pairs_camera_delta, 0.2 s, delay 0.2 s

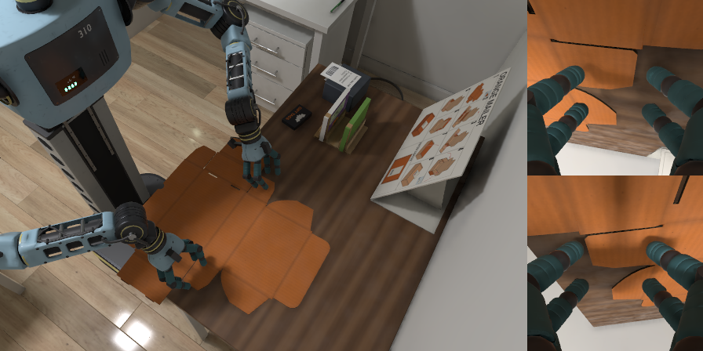R -183 236 960, 44 62 65, 54 -76 36, 50, tips 19 -33 132, 19 33 131, -19 33 131, -19 -33 131. L 7 5 1117, 30 79 54, 54 -61 59, 49, tips 19 33 131, 19 -33 131, -19 -33 131, -19 33 131. Base. Camera 1776, 1 -54 -84

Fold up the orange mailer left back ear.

R: position x=-37 y=-61 z=+25 rotation rx=-1.0 ry=-3.4 rz=+0.7 grip=+1 thumb thumb_x=+0 thumb_y=+0 thumb_z=-1 index index_x=+0 index_y=+1 index_z=+0 middle middle_x=+0 middle_y=+1 middle_z=+0 ring ring_x=+0 ring_y=+0 ring_z=+0 | L: position x=+20 y=-7 z=-7 rotation rx=-13.6 ry=-9.8 rz=+5.9 grip=+1 thumb thumb_x=+0 thumb_y=-1 thumb_z=+0 index index_x=+0 index_y=+0 index_z=+1 middle middle_x=+0 middle_y=+0 middle_z=+1 ring ring_x=+0 ring_y=+0 ring_z=+0 | base forward=+0 left=+0 turn_left=+0.0
